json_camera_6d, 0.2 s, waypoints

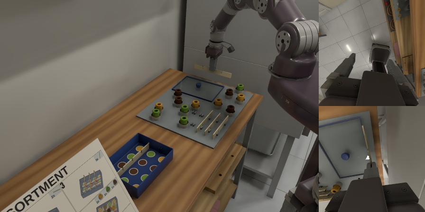R 277 -197 1413, -1 82 57, 54 -48 69, 2. L 258 240 465, 0 83 56, -41 -51 75, 94. Base. Camera 727, 0 -83 -56
{"right": {"position": [0.277, -0.197, 1.413], "rotation": [-0.843, -0.316, 0.436, 0.538, -0.479, 0.693], "gripper": 0.002}, "left": {"position": [0.258, 0.240, 0.465], "rotation": [-0.911, 0.231, -0.341, -0.412, -0.512, 0.754], "gripper": 0.094}, "base": [0.000, 0.000, 0.000]}

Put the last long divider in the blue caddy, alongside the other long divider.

{"right": {"position": [0.256, -0.185, 1.373], "rotation": [-0.891, -0.262, 0.372, 0.455, -0.504, 0.734], "gripper": 0.000}, "left": {"position": [0.258, 0.240, 0.465], "rotation": [-0.911, 0.231, -0.341, -0.411, -0.513, 0.753], "gripper": 0.094}, "base": [0.000, 0.000, 0.000]}
